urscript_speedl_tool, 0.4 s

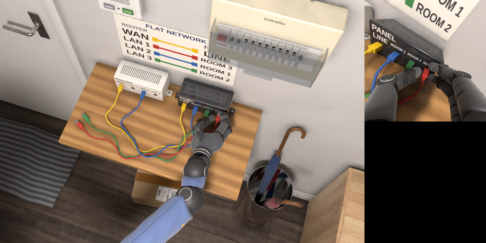R 118 1379 620, 31 39 87, 90 -42 -12, 15, tips 0 -21 177, 15 16 177, -15 18 178. Base. Camera 1432, 0 91 40, 100 0 0

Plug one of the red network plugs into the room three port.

speedl(in_tool([0.071, -0.038, -0.080, 0.00, 0.00, 0.00]), a=5)
rq_move(218)
set_thumb([0.000, -0.003, 0.000])
set_index([0.000, 0.002, 0.000])
set_middle([0.000, 0.002, 0.000])
set_base([0.000, 0.000, 0.000])
